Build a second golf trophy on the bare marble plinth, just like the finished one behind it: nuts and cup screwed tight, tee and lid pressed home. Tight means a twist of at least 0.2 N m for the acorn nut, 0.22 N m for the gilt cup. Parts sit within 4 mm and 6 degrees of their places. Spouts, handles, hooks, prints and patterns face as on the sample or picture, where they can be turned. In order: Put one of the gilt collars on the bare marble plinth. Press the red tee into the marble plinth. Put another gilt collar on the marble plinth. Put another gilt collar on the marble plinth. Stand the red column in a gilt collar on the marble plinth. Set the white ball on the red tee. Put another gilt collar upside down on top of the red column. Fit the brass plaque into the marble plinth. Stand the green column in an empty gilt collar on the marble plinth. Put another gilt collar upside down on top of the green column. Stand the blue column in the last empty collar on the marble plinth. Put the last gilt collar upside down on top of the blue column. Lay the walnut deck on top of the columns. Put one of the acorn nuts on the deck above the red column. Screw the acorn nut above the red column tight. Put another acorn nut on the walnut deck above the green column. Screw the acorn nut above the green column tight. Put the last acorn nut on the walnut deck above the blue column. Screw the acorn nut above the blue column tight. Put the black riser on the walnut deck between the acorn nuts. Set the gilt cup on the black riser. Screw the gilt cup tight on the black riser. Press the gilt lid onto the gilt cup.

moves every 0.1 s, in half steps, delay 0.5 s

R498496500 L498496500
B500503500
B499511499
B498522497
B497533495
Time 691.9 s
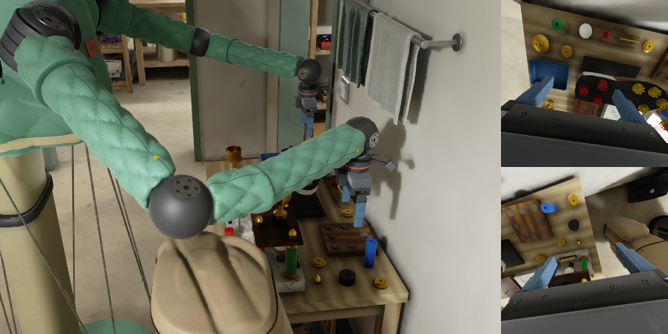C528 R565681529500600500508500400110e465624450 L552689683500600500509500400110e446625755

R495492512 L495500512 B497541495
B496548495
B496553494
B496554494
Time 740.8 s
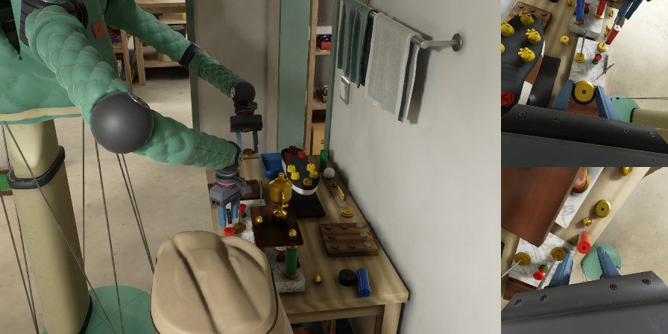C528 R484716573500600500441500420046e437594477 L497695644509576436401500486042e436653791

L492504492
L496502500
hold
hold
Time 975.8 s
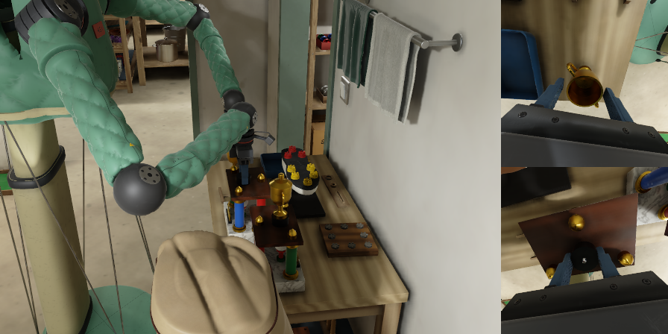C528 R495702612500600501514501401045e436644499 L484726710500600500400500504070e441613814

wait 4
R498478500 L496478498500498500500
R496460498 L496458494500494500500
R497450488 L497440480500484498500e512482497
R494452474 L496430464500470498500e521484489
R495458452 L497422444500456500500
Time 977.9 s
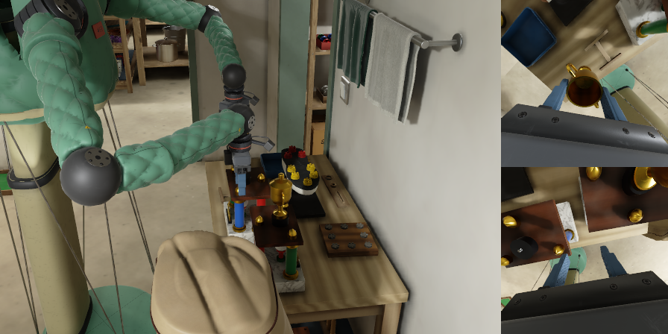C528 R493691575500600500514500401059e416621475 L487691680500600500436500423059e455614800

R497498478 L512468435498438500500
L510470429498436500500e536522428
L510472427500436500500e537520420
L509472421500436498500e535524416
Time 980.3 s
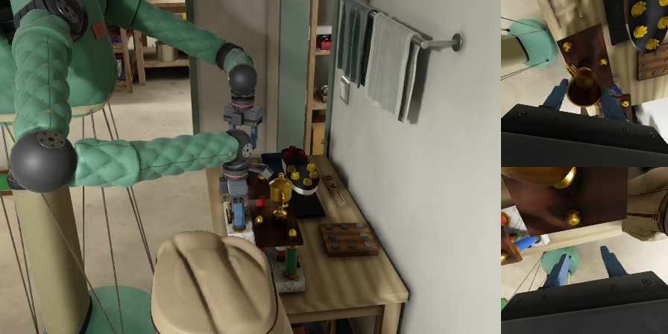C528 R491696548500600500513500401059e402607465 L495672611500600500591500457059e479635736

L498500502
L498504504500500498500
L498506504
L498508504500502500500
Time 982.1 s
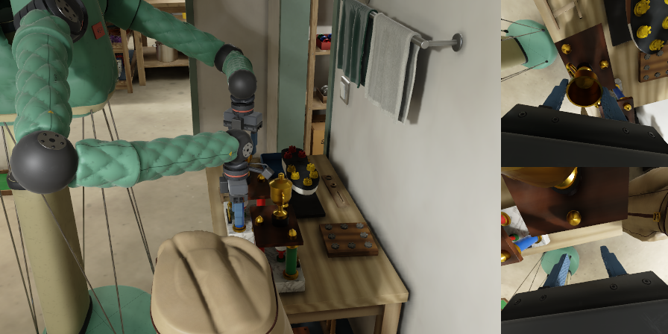C528 R491696548500600500513500401059e402608465 L495677612500600500590500457059e478637737

L496500502500548500500
L496500502500590500500
L496500502500612500500e526448500
L496500502500616498500
L496500502500616498500e524448497
L496500502500616498500
L496500502500614498500
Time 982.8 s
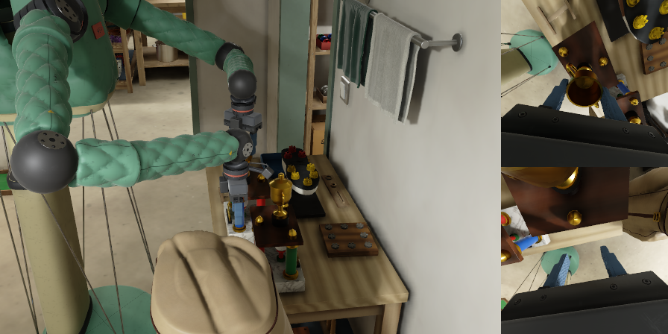C528 R491696548500600500513500401059e402608465 L495677612500600500577500437059e478635737

L496500504500614500500e520452495
L496500504500616500500
L496500504500616500500
L496500504498612500500
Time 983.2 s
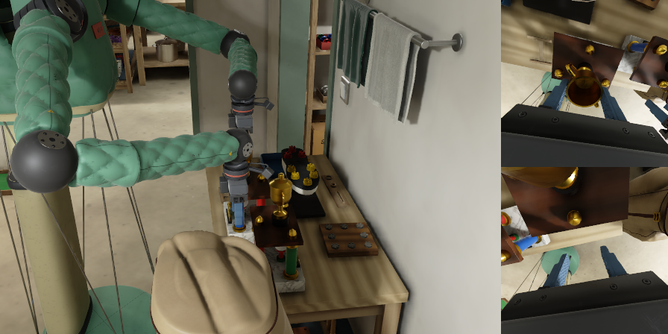C528 R491696548500600500513500401059e402608465 L495677612500600500502500400059e484624738

L496500504498610500500e513462487
L498500504500608500500
L498500504500610500500
L498500504500608500500
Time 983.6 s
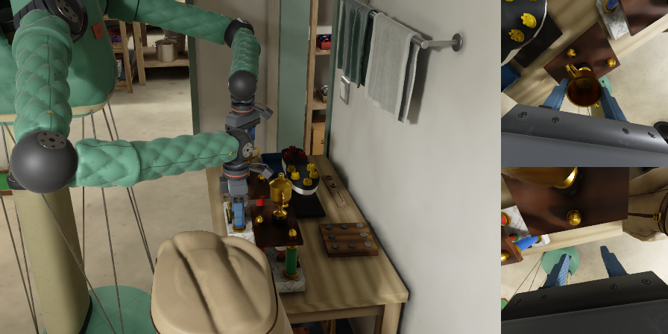C528 R491696548500600500513500401059e402608465 L495677612500600500419500441059e488612738

L498500504500608500500e509470485
L498500504500608500500
L498500504500610500500
L498500504500606500500
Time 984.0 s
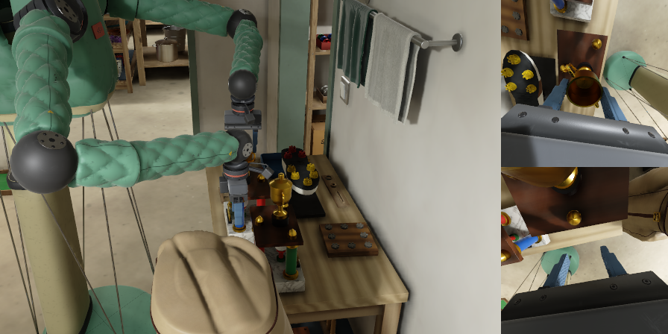C528 R491696548500600500513500401059e402608465 L495677612500600500402500520059e490604737

L498500504500610500500e509470481
L498500502500608500500
L498500502500610500500
L498500502500608500500
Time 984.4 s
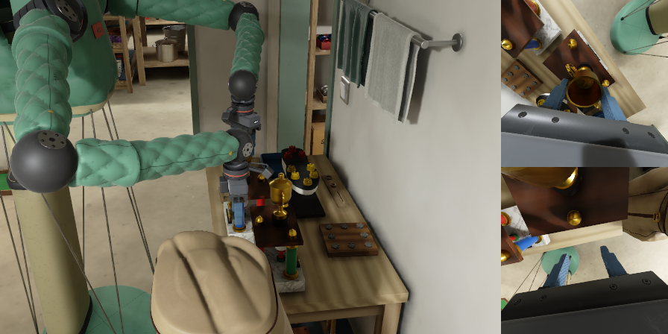C528 R491696548500600500513500401059e402608465 L495677612499600500446500584059e492597736

L498500502500608500500e505482484
L498500502500600500500
L498500502500580500500
L498500502500556500500
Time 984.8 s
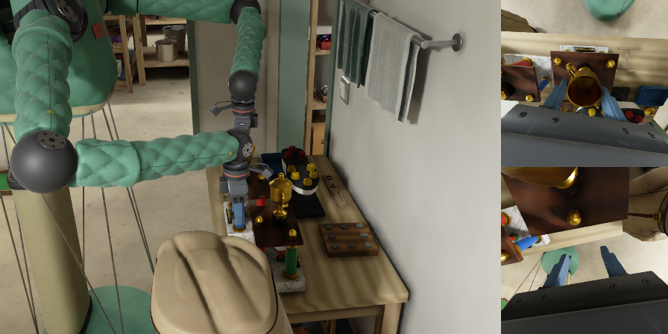C528 R491696548500600500513500401059e402608465 L495677612499600500526500597059e493591735

L498500502500526500500
hold
hold
L498496502500500500500
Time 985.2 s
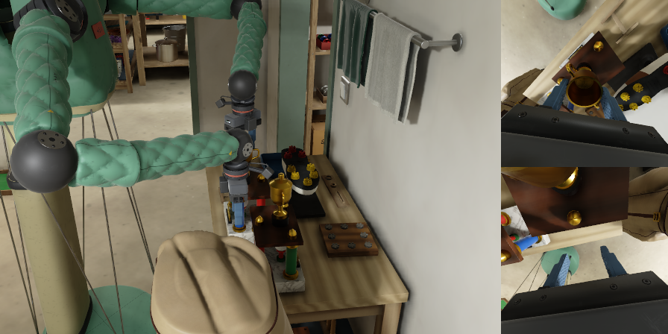C528 R491696548500600500513500401059e402608465 L495677612500600501580500560059e494587733

hold
hold
hold
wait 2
R498496502
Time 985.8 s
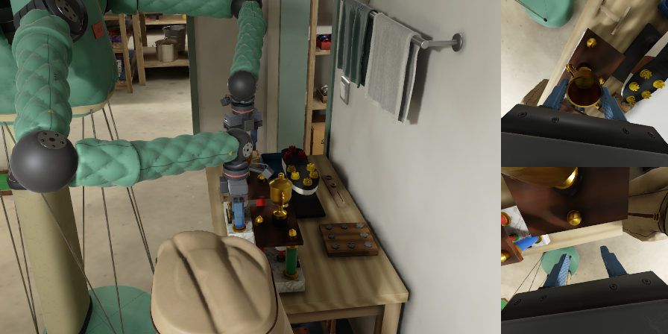C528 R491696548500600500513500401059e402608465 L495677612500600501589500545059e494586733

hold
L496496502500500500513
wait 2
R496496502
L498496502500498500500
L498482502500480500500
L498468502500458498500
L498474502500430498500
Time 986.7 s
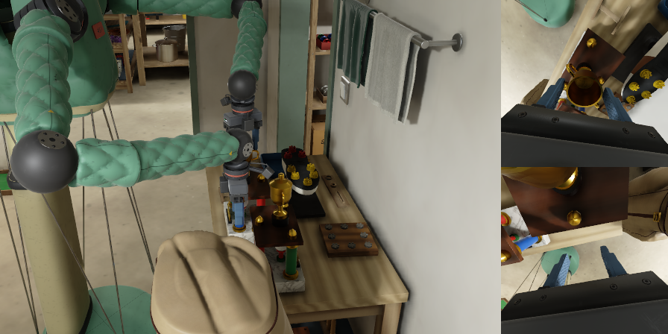C528 R491696548500600500513500401059e402608465 L495677612500600501589500545072e494586733

L498488502498404500500e498520498
L498498502500392500500e498526498
L498498502500392500500
L496498502500392500500
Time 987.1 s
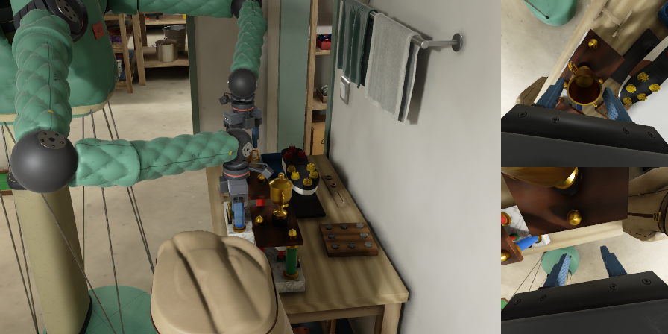C528 R491696548500600500513500401059e402608465 L495674612500600501581499558072e494585734

L496496502500390500500e496528500
L496498502500392500500
L498496502500392500500
L498498504500390500500e496530496
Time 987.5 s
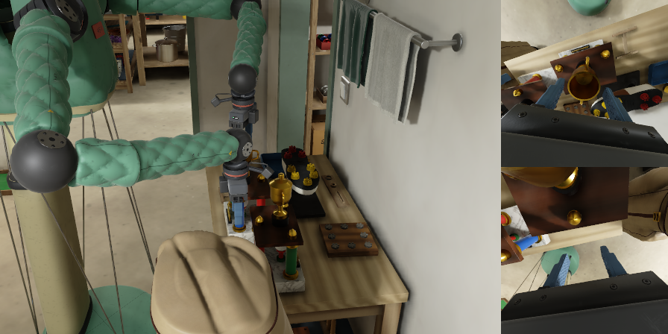C528 R491696548500600500513500401059e402608465 L495672612500600500519500598072e494589735

L498496502500392500500
L496496502500392500500
L496498502500392500500e494534494
L496496502500392500500
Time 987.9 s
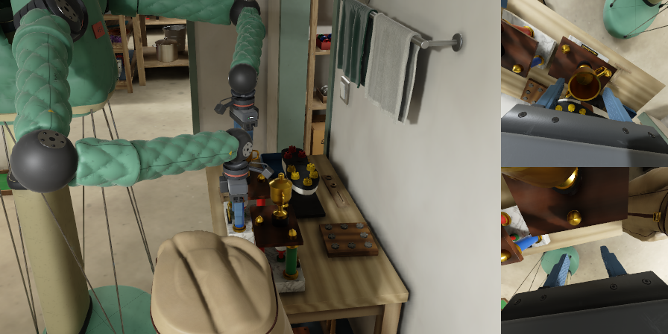C528 R491696548500600500513500401059e402607465 L495672612499600500440500580072e492595737

L496496502502392500500
L496498500500390500500e494534492
L498498500500392498500
L498498502500390500500
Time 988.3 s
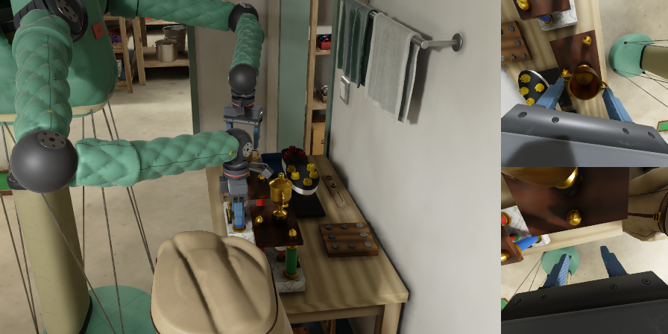C528 R491696548500600500513500401059e402608465 L495672612499600499401499512072e491601738

L498496502500390500500
L498496502500392500500e489540491
L496498502500388500500
L496500502500390500500
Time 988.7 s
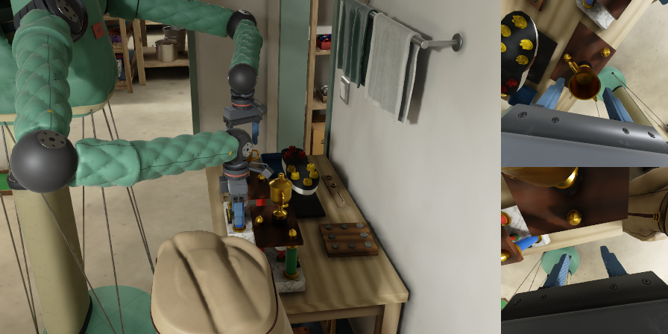C528 R491696548500600500513500401059e402608465 L495672612500600500423500436072e489608738

L496516502500410500500e485542489
L498530502500436498500
L498522500500464498500
L498504502500488500460
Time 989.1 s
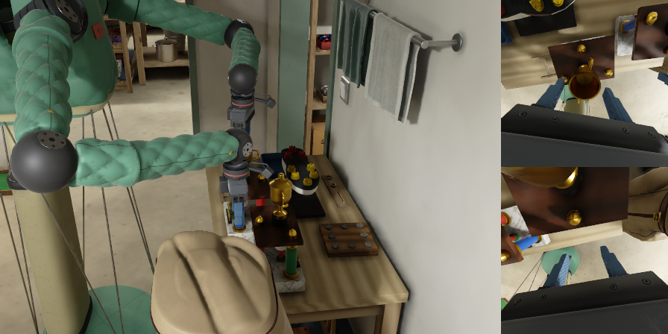C528 R491696548500600500513500401059e402608465 L495672612500600500485500401072e487614738

L496498502500498500460
L496498502500502500460
L496498502500502500490
L496498502500500500490
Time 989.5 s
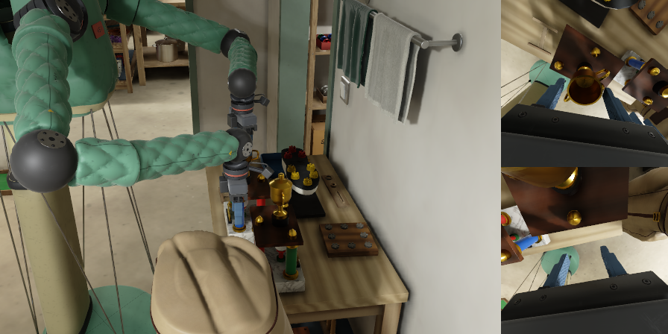C528 R491696548500600500513500401059e402608465 L495677612500600500545500411072e483624738

L496498502500500500490
hold
hold
hold
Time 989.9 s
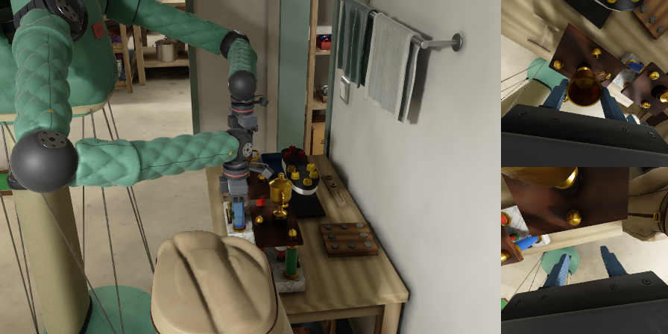C528 R491696548500600500513500401059e402607465 L495677612500600500546500411059e483625738

hold
L496498502500548500500
L496498502500596500500e518460495
L496498502500616500500
L496498502500614500500
L496498504500614500500e516460493
L496498504500616500500
L496498504500614500500e514462493
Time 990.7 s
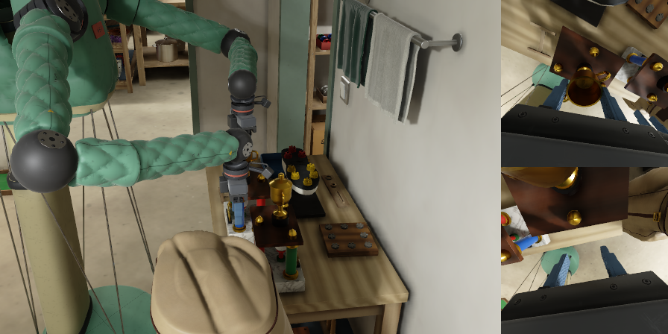C528 R491696548500600500513500401059e402607465 L495677612500600500513500401059e485620738

L496498504500612500500
L496498504500612500500e511466489
L496498504500610500500
L498498504500610500500e511464487
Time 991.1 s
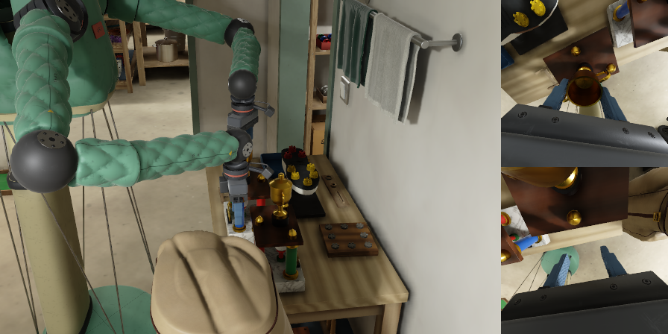C528 R491696548500600500513500401059e402608465 L495677612500600500442500419059e488613738

L498498504500606500500
L498498504500610500500
L498498504500608500500
L498498504500610500500e507474486
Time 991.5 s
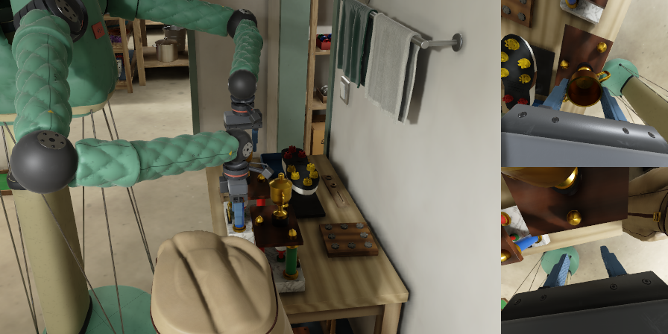C528 R491696548500600500513500401059e402608465 L495677612500600500400500491059e490605737

L498498504500610500500
L498498504500608500500
L500498502500606500500e507476482
L500498502500606500500
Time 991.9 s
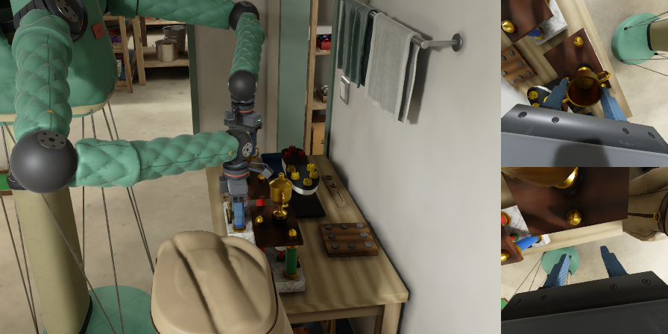C528 R491696548500600500513500401059e402608465 L495677612500600500431500573059e492596736

L500498502500608500500
L498498502500610500500
L498498502500598500500e505482484
L498498502500580500500
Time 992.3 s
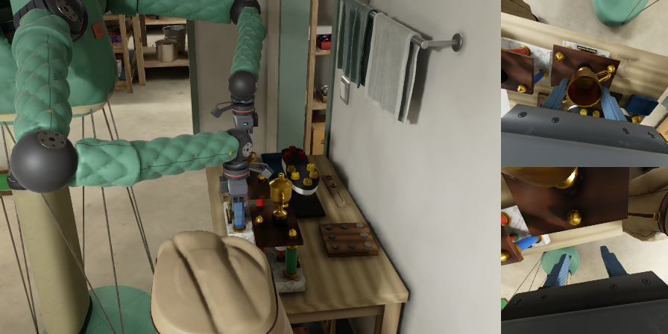C528 R491696548500600500513500401059e402608465 L495677612499600500507500600059e494590735

L498498502500554500500
L498498502500524500500
hold
hold
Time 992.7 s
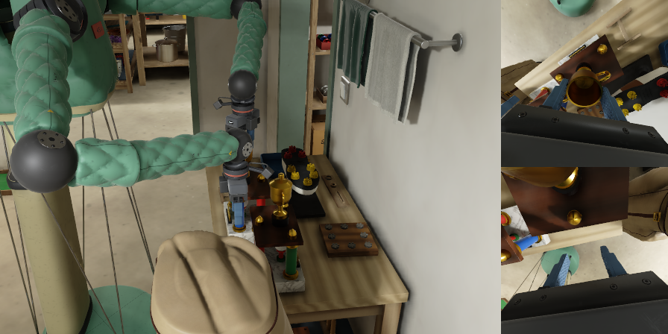C528 R491696548500600500513500401059e402608465 L495677612500600501570500572059e494587733

L498498502500500500513
hold
hold
hold
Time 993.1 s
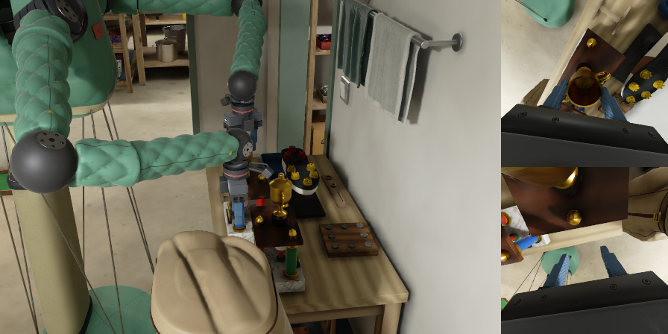C528 R491696548500600500513500401059e402608465 L495677612500600501589500545059e495584733

L498494502500496498500
L496480502500480498500
L496464502500458500500
L498470502500430500500e500502500
L498488502500404500500e500514494
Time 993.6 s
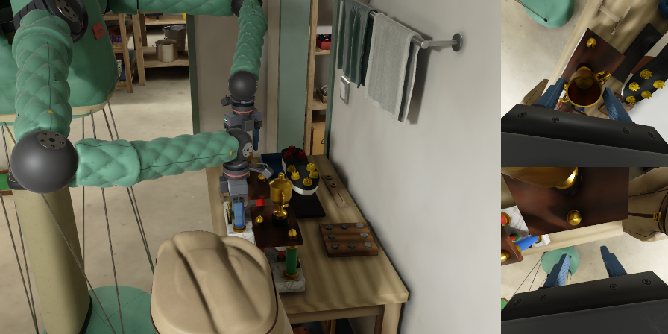C528 R491696548500600500513500401059e402608465 L495677612500600501589500545072e495584732

L496498502500392500500e498526498
L498498502500392500500
L498496502500392500500e498528496
L496498502500392500500
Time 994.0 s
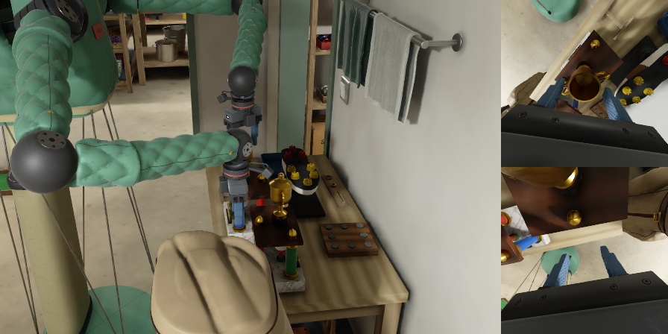C528 R491696548500600500513500401059e402608465 L495672612500600501577499564072e495583733

L496498502500390498500e498526496
L498498502500392498500
L496498502500392500500
L496498502500388500500e496530496
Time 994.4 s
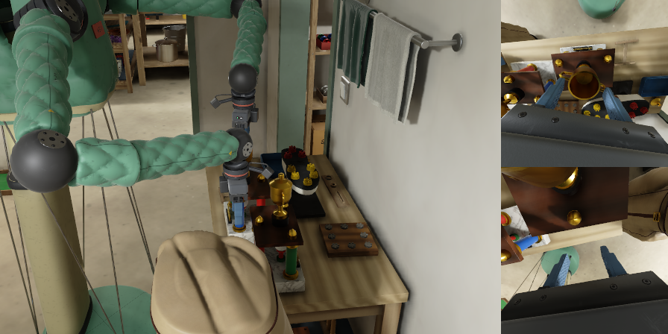C528 R491696548500600500513500401059e402607465 L495672612499600501509499600072e494586735

L498496502500390500500
L498498502500390500500
L496498502500392500500e496532494
L496496502500392500500
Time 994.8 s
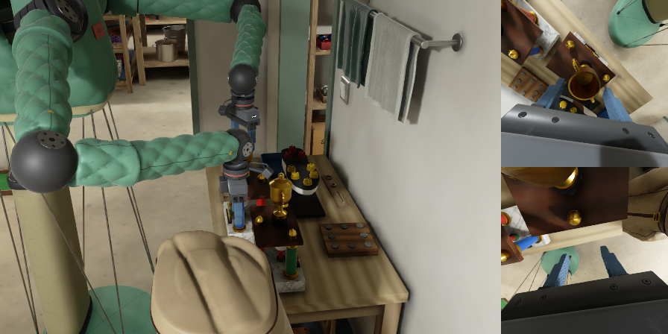C528 R491696548500600500513500401059e402608465 L495672612499600500426500567072e493593736

L496498502500390500500
L498498502500390500500e492538496
L498498502500390500500
L498496502500390500500e493532490
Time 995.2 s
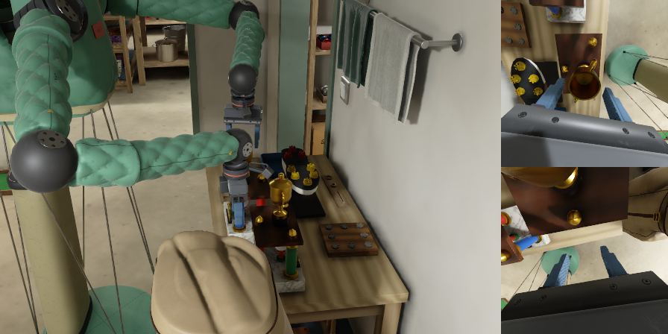C528 R491696548500600500513500401059e402608465 L495672612499600500400499502072e492597737

L496498502500392500500
L496496500500390498500
L496500500500394498500
L498514502500412500500e489538491
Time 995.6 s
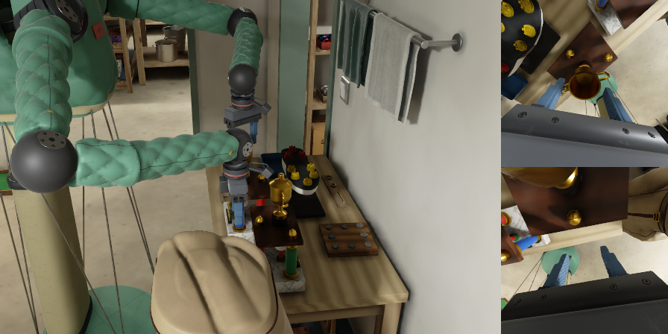C528 R491696548500600500513500401059e402608465 L495672612500600500439499421072e490606738

L498530502500434500500
L498522502500462500500
L496508502500486500460
L498498502500498498460
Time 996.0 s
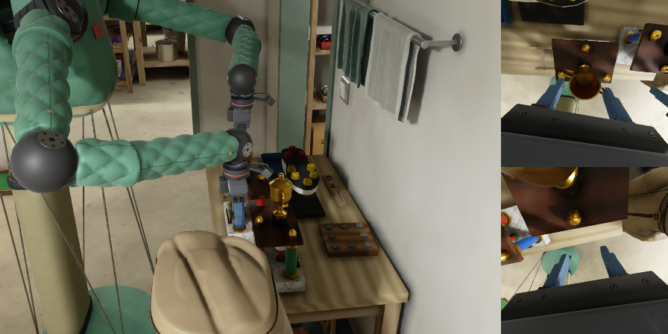C528 R491696548500600500513500401059e402608465 L495672612501600500515500401072e487614738

L496498502500502500460
L496496502500502500460
L496496502500500500490
L496496502500500500490
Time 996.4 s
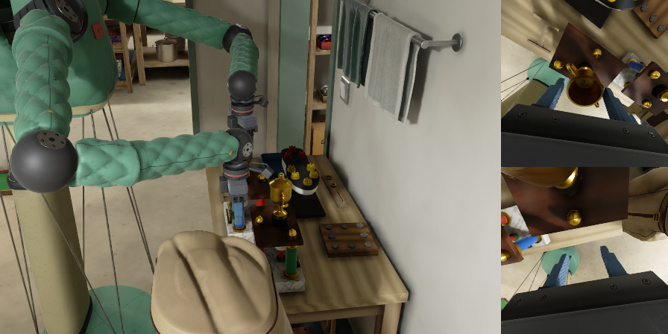C528 R491696548500600500513500401059e402608465 L495677612500600500546500411072e486619738

L496496502500500500490
hold
hold
hold
hold
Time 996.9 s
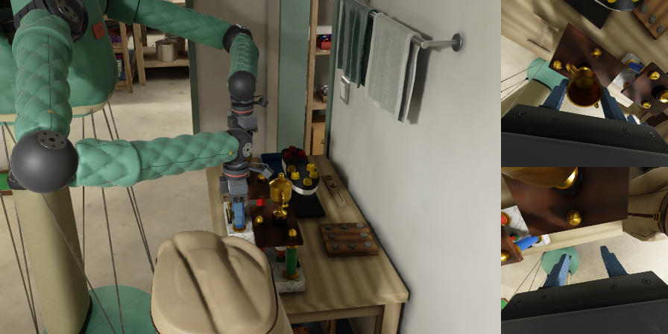C528 R491696548500600500513500401059e402608465 L495677612501600500546500411059e486619738

L496496502500548500500
L496496502500596500500e514466493
L496496502500614500500
L496496502500616500500e516458491
L496496504500614500500
L496496504500612500500e513462489
L496496504500612500500
L496496504500610500500
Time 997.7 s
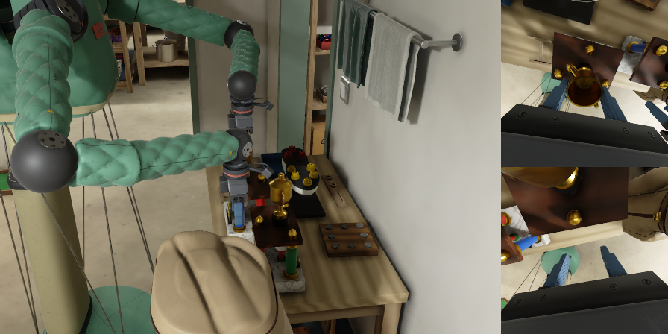C528 R491696548500600500513500401059e402608465 L495677612500600500491500400059e488613738

L496496504500608500500e509470487
L498496504500610500500
L498496504500608500500e509470483
L498496504500606500500
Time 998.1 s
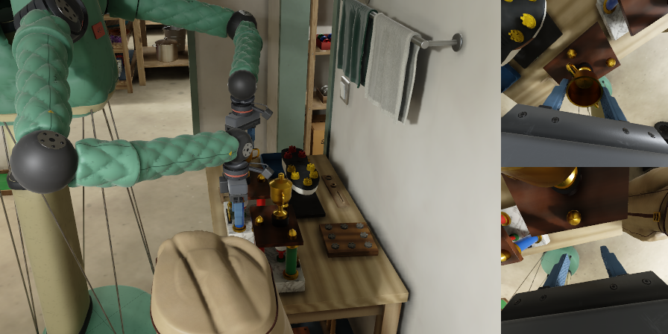C528 R491696548500600500513500401059e402608465 L495677612500600500419500441059e490604738

L498496504500610500500
L498496504500610500500e507474484
L498496502500606500500
L498496502500608500500
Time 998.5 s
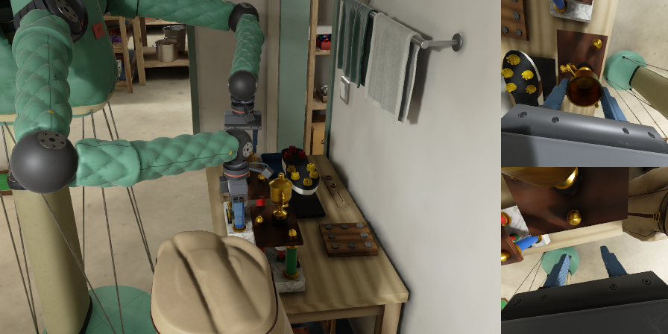C528 R491696548500600500513500401059e402608465 L495677612500600500400500508059e492599737

L498496502500606500500e507476480
L498496502500608500500
L498496502500608498500
L498496502500608498500
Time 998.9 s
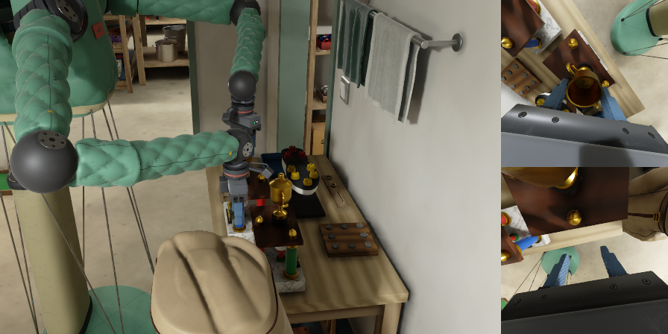C528 R491696548500600500513500401059e402607465 L495677612499600500447500585059e493591735

L498496502500608498500e505480482
L498496502500600498500
L498496502500582500500
L498496502500558500500
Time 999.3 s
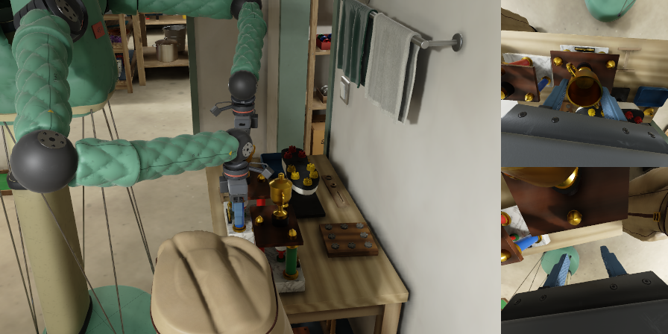C528 R491696548500600500513500401059e402608465 L495677612499600500514500599059e494587733

L498496502500528500500
hold
hold
L498496502500500500513
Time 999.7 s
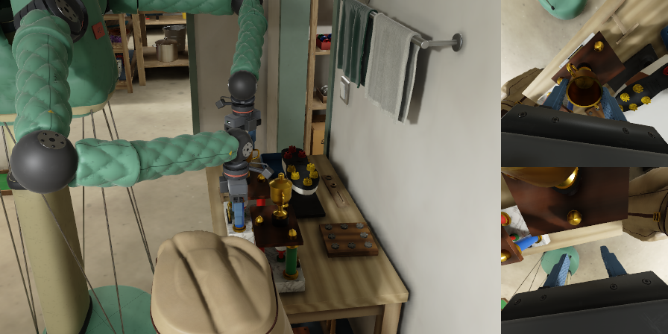C528 R491696548500600500513500401059e402608465 L495677612500600501579500561059e495582732

L498494502498496498500
L498478502498478498500
L498464502500456500500e500492496
L496472502500426500500e502496492
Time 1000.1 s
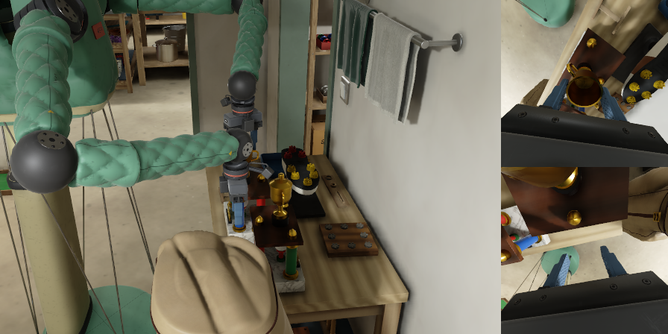C528 R491696548500600500513500401059e402608465 L495677612500600501589500545059e495581732

L496490502500402500500
L498498502500392500500
L500496502500392500500
L498498504500390500500e498526498
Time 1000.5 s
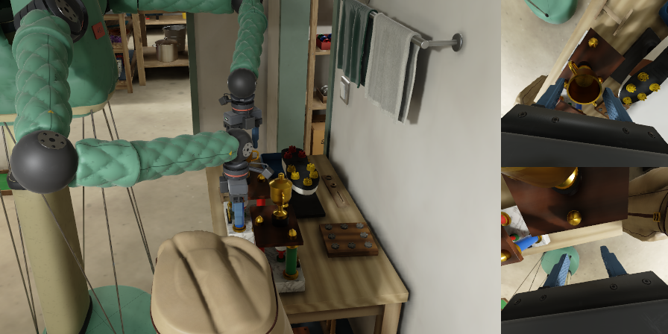C528 R491696548500600500513500401059e402607465 L495673612500600500580500560072e495580733

L496498502500392500500
L496496502500392500500e498526496
L496498502500392500500
L496498502500392500500e498526496
